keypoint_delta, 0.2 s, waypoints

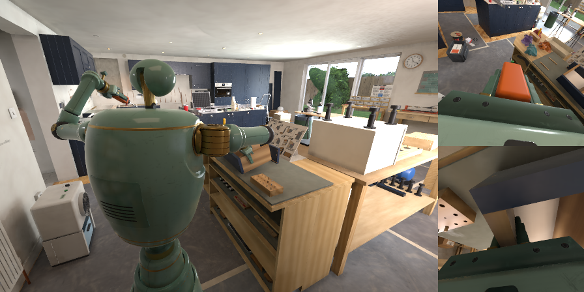R 206 486 1115, 43 89 16, -36 0 93, 18. L -613 76 1179, 23 48 85, 96 2 -27, 42. Base. Camera 1431, 0 32 95, 100 1 0

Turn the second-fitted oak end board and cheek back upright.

R478501489521481531531481498 L500499498489500504508500498 B500500500
